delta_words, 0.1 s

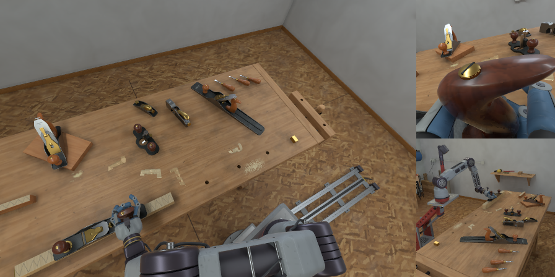R -261 844 128, -46 30 84, 89 16 43, 0, tips 18 21 116, 18 35 149, -18 0 122, -18 -25 148. Base. Camera 948, 10 87 48, 99 -11 0

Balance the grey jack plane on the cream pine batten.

R right 1 tipnear 2 tipleft 1 open 25t500482517i500516499m500512508r500486500 B500500500
